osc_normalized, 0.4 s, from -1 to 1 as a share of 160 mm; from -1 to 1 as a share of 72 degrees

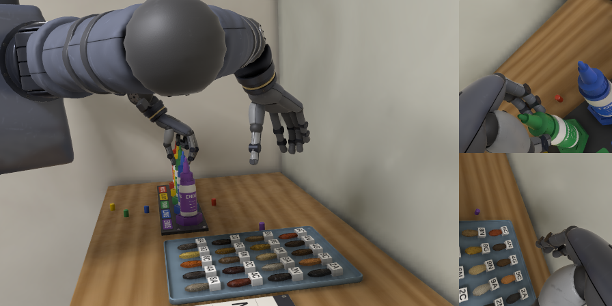R 406 -315 237, 0 0 -100, 95 30 0, 96, tips 15 -12 123, 21 106 124, 4 106 125, -13 107 122, -28 104 102. L 534 207 135, -1 0 -100, -81 59 1, 23, tips 15 -28 125, 24 -67 125, 6 -64 125, -10 -41 57, -22 -41 52. Base. Camera -173 -949 395, 60 78 -18, 79 -61 -5

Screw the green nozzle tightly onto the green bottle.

[0.000, 0.000, 0.000, 0.000, 0.000, 0.000, -1.00, 0.000, 0.000, 0.000, 0.000, 0.000, 0.000, 0.000, 0.000, 0.000, 0.000, 0.000, 0.000, 0.000, 0.000, 0.000, 0.005, 0.004, 0.001, -0.001, -0.004, -0.319, 0.84, 0.000, 0.000, 0.000, 0.000, 0.000, 0.000, 0.000, 0.000, 0.000, -0.002, -0.008, -0.005, -0.003, -0.008, -0.008, 0.000, 0.000, 0.000]
